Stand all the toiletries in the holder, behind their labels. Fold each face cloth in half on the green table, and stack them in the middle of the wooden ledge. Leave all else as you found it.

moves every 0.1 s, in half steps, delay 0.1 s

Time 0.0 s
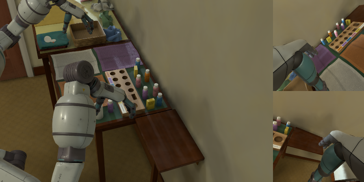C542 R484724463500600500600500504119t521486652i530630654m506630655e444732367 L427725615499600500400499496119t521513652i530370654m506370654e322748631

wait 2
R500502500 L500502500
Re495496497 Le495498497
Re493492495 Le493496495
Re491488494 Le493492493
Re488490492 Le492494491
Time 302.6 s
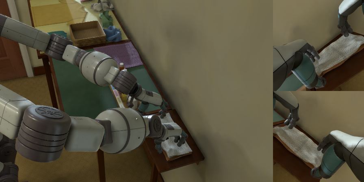C542 R543765453506600502588494547072t521512653i530605655m506605655e447648374 L528764495506600502402507479074t521489653i530394655m506394654e412719566

R507512503m500504500e500520500 L509510504498502502500
R507512503e500522500 L509510504
R504514501e500522500 L507514503500502500500
R502516500e500522500 L505516503500502500500
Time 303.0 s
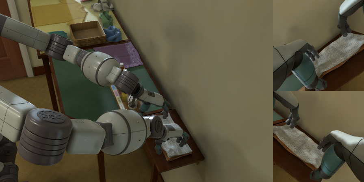C542 R545768453505600502589495546084t521506653i530610655m506610655e447653374 L530767496505600502402505481084t521494653i530390655m506390654e412719566

R502514502500502500500e498520498 L503514504
R500516500e497524496 L500516502
R500514500500500500500 L500516500
R500512500 L502516500
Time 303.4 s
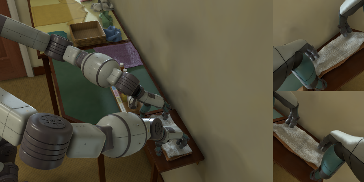C542 R545770453505600502589495545084t521506653i530610655m506610655e447657374 L530770497505600502402505481084t521494653i530390655m506390654e412719565

R502510500 L502510500
R500510500 L500510500
R500508500 L500508500
hold
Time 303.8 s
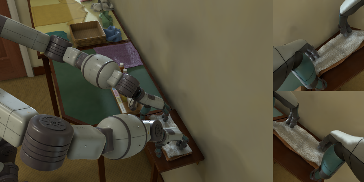C542 R545772453505600502589495545084t521506653i530610655m506610655e447658374 L530772497505600502402505481084t521494653i530390655m506390654e411720565

R500502500
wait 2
L500502500
R500502500
R500504500 L500504500
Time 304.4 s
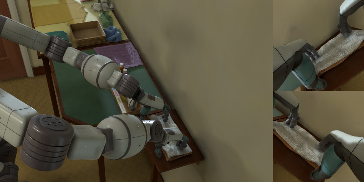C542 R545772453505600502589495545084t521506653i530610655m506610655e448659374 L530772497505600502402505481084t521494653i530390655m506390654e411720565

R500506500 L500504500
R500504500 L500506500
R500504500 L500506500
R500504500 L500506500
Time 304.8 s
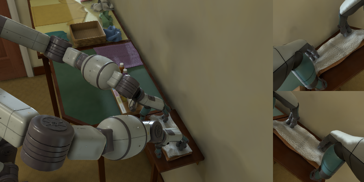C542 R545773453505600502589495545084t521506653i530610655m506610655e448659374 L530773497505600502402505481084t521494653i530390655m506390654e411721564

R500506500 L500506500
hold
R500504500 L500504500
Lm500500501
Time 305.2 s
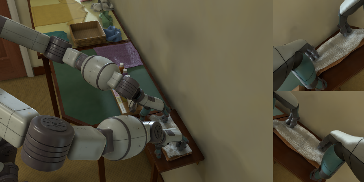C542 R545774453505600502589494545084t521506653i530610655m506610655e448660375 L530774497505600502402506481084t521494653i530390655m506390654e411721564

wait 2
Lm501500500
R502502500
L500502502
R502502502
R505502505 L503502504
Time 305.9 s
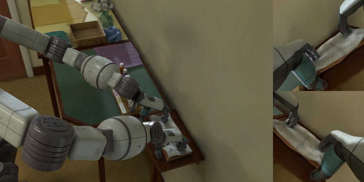C542 R545774453505600502589494545084t521506653i530610655m506610655e448660375 L530774497506600502402506481084t521495653i530390655m506390655e411721564

R507502507 L505502503
R509500506 L505502503
R507500505 L505502503m499499500
R507500507 L505502503
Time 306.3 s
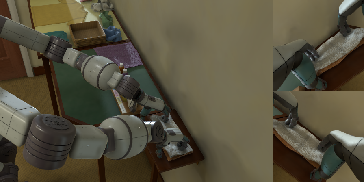C542 R547774454505600502589494545084t521506653i530610655m506610655e449660376 L531774497505600502402506481084t521495653i530390655m506390655e411721564

R507502507 L505502503
R509502506 L503502504
R507502505 L503502504
R507500505 L503502504i499500499
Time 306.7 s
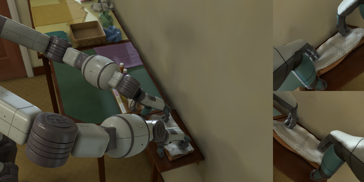C542 R548775456505600502589494545084t521506653i530610655m506610655e450660378 L532774498505600502402506481085t521495653i530390655m506390654e411721564

hold
L502502502
L502502502
hold
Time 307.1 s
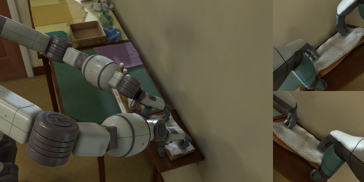C542 R548774456505600502589494545084t521506653i530610655m506610655e450660378 L532774498505600502402506481084t521495653i529390654m506390654e411720564

hold
Li501500501
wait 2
R498502498m501500499 L500502498
R495502497 L498502498
R493502495 L497502496
R491500494 L497502496
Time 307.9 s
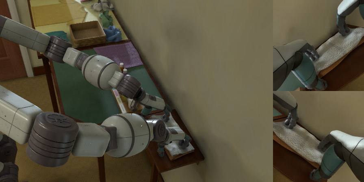C542 R548775456505600502589494545085t521505653i530610655m506610654e450660378 L532774498506600502402506481085t521495653i530390655m506389654e411721564

R491500494 L497502494
R491500494m500500501
R491502496m499500501 L497500496m501500500
R491502496 L497500496
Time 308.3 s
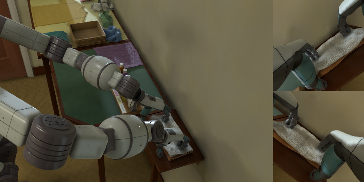C542 R546774455505600502589494545085t521505653i530610655m507611654e449660376 L531774497506600502402506481085t521495653i530389655m505389654e411721564

R493500495 L495502497i500501500m501501500
R493500495 L497502496m500501500
R495500495i500499499m500499500 L498502498
hold
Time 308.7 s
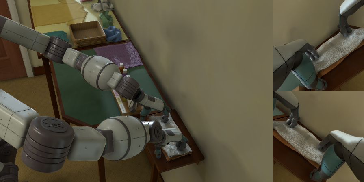C542 R544774454505600502589494545085t521505653i530610655m506611655e447661374 L531774497506600502402506481085t521495653i530390655m506389654e411721564

Lm500502500
Ri500500501m500499500
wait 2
R500500500
R500498500
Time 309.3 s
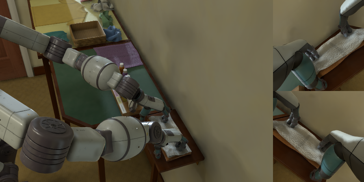C542 R544774453505600502589494545084t521505653i530610655m506610655e447661374 L531774497506600502402506481085t521495653i530390655m506389654e411721564

Re503490504
R500498500
R502498502m500499500
R502500502
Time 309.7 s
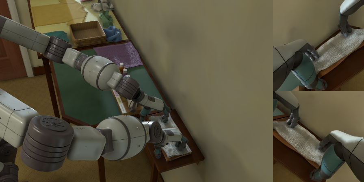C542 R544774453505600502589494545084t521505653i530610655m506610655e447659374 L531774497506600502402506481085t521495653i530390655m506390654e411721564

R505500503m500501500
R507500505m500501500 Li499501500
R507500505
R509500504 Lm499502501
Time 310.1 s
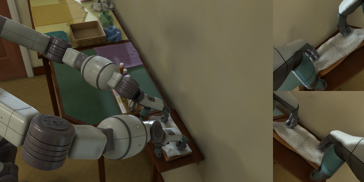C542 R545774454505600502589495545084t521505653i530610655m506610655e448659376 L531774497506600502402506481085t521495653i529390655m506390654e411721564

R509500504 Li500501500
R507500507
R507502507 Lm500501500
R507502505
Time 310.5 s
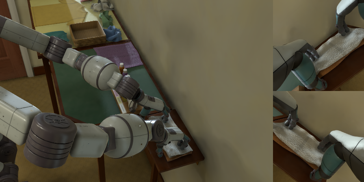C542 R547774455505600502589495545084t521505653i530610655m506610655e449659377 L531774497506600502402506481084t521495653i529390655m505390655e411721564

R507500503
R504500501
R502500502 Li501500500
Lm501500499
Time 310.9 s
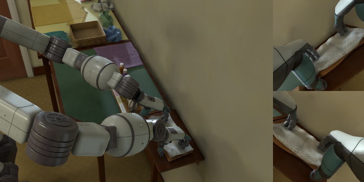C542 R548774456505600502589495545084t521505653i530610655m506610655e450659378 L531774497506600502402506481084t521495653i530390655m505390655e411721564

hold
hold
R500494500t500503500i500498500m500496500 L500494498t501495500i500504500m500504500
R500486500t500506500i500495500m500493500 L500486498t501491500i500507500m500507500
R500474500t500509500i500492500m500490500 L500474500t500488500i500510500m500510500e508488509
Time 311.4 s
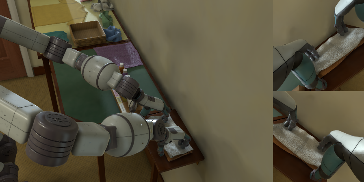C542 R548773456505600502589495545079t521508653i530608655m506607655e450659378 L530773497505600502402506481077t521491653i530393655m506393654e411721564

R498462500t500511500i500490500m500489500 L498462502t500488500i500511500m500511500e509484513
R494446503t500510500i500490500m500489500 L497446505t500500501i500501500m500502500e509480517
R491434506t500509500i500496500m500495500 L495434505t500496500i500503500m500501500e509478517
R487422507t500502500i500496500m500496500 L494420509t500501500m500501500e510476522
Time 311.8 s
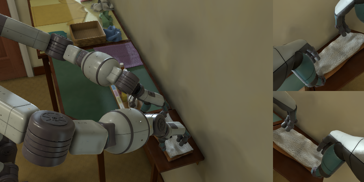C542 R547763456505600502589494545056t521520653i530597655m506595655e448654374 L530763497506600502402506481063t521484653i530400655m506400654e412717567

R483412509500500500500t500502500i500496500 L492410512500500500500t500497500i500505500m500505500e511472524
R477400517t500499500i500497500m500499500 L487400519t500496500i500505500e510468533
R472394526t500507499i500494499m500497499 L483394530502500500500m500504500e508466539
R466406547500500500500t500502500i500499500m500500499 L475404550t500494499i500504499m500501500e498472553
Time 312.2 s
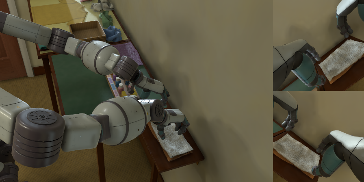C542 R543744459506600502589494545051t521521653i530593655m506593654e444646369 L528744501506600502402507481053t521479653i530406655m506405654e414712574

R463422570m500501500 L469420571t500501500i500501500e486480568
R461450593i500502500m500501501 L465448594t500499500i500501500e473490581
R461474605 L463474607t500494500i500504500m500503500e462500587
R462492611 L465494613t500499500i500499500m500501500e452506589
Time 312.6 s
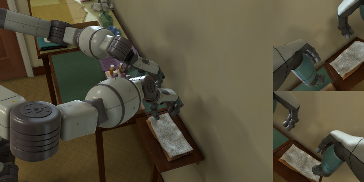C542 R536733473506600502589493545050t521523653i530593655m506593655e444642370 L522732515507600503402507481051t521478653i530407654m506405654e412709584

R463498613 L465500613498500502500i500499500e447506587
R462500611498500502500 L463500613e443504584
R460502611 L460500611499500504500e442502580
R462498611 L461500613e439498577
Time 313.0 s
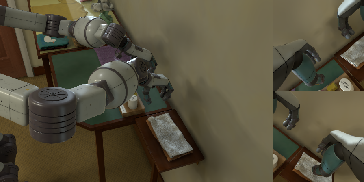C542 R528732498505600501589495545050t521523653i530593655m506593655e454641386 L513732540506600502402506481049t521477653i530407654m506407654e398710606

R460500611500498502500 L461502613e437498575
R462500611 L463500613e435494574
R462502611 L462500611e436492569
R462500611 L462500611e433490566
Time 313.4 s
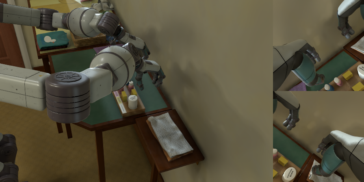C542 R520732520504600502589495546050t521523653i530593655m506593655e461640402 L506732562505600502402505481049t521477653i530407654m506406654e385709621

R462500611 L462500611498500502500e432488562
R462500611500500502500 L462500611e432486558
R462500611 L462498611e431484556
R462500611 L460502611e431482554
